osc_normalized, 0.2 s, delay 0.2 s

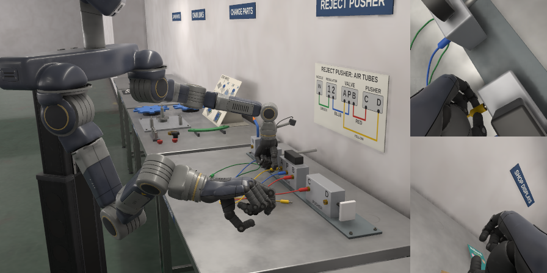R 590 -281 228, 61 0 -79, 75 31 59, 14, tips 17 26 106, 17 67 107, 6 44 75, -10 40 66, -22 39 59. L 426 527 45, 33 -47 -82, 53 -63 57, 0, tips 16 -37 104, 19 -58 107, 6 -45 62, -10 -43 56, -22 -41 51. Base. Camera 802 -1098 631, -36 90 -25, 93 36 -4

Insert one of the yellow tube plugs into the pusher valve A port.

[-0.001, -0.002, 0.000, 0.000, 0.000, 0.000, 0.70, 0.000, 0.000, 0.000, 0.000, 0.000, 0.000, 0.000, 0.000, 0.000, 0.000, 0.000, 0.000, 0.000, 0.000, 0.000, 0.034, 0.016, 0.006, -0.046, 0.065, 0.089, 1.00, 0.000, 0.000, 0.000, 0.000, 0.000, 0.000, 0.000, 0.000, 0.000, 0.000, 0.000, 0.000, 0.000, 0.000, 0.000, 0.000, 0.000, 0.000]
